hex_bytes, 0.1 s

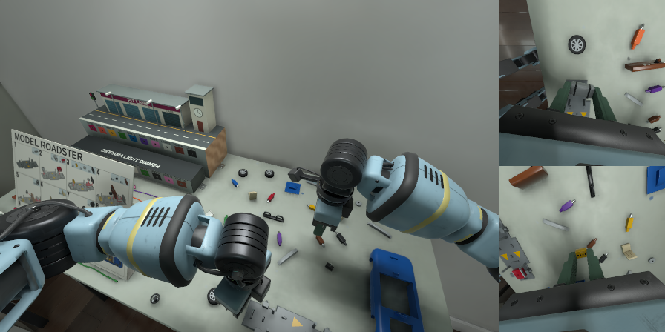R 171 473 305, 0 100 2, 36 -2 93, 20. L -8 507 163, 0 100 1, 56 -1 83, 41. Base. Head 0 42. Camera 573, 0 67 74, 100 0 0

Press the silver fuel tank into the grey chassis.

8267AF7FF80C800820FF27B67E884F7FC801733B7F800800800800800
